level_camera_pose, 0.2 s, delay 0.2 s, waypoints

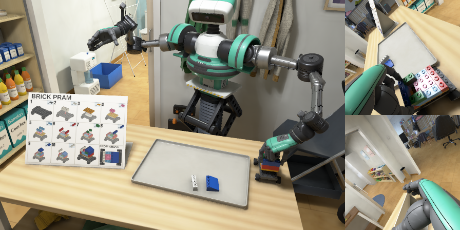R -300 296 1173, 6 34 -94, -100 3 -5, 96, tips 15 -12 123, 21 106 124, 4 106 125, -13 107 122, -28 104 102. L 392 638 802, 0 100 0, 98 0 -19, 38, tips 16 -11 124, 15 -83 125, 6 -45 63, -10 -43 56, -22 -42 51. Camera 732, 1 48 88, 100 -2 0
R425574543506534406400503495096t500500500i500500500m500500500r500500500l500500500 L598659450500600500598500481038t500500500i500500500m500500500r500500500l500500500

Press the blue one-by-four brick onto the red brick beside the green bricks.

R425574542506534406400503495096 L598661450501600501598500480023t502472495i502527496l501502502
